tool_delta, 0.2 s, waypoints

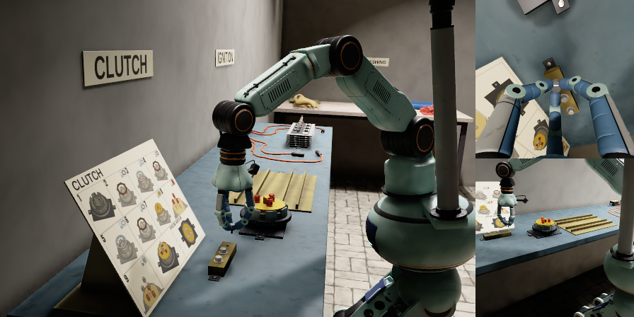R -4 408 1027, 0 100 1, 40 0 -92, 10, tips 0 -11 146, 13 8 145, -11 7 146. Base. Camera 476, 1 24 97, 100 -3 0

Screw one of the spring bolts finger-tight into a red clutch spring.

R541468470499500466490t500503498i497498499m503496498 B499500500
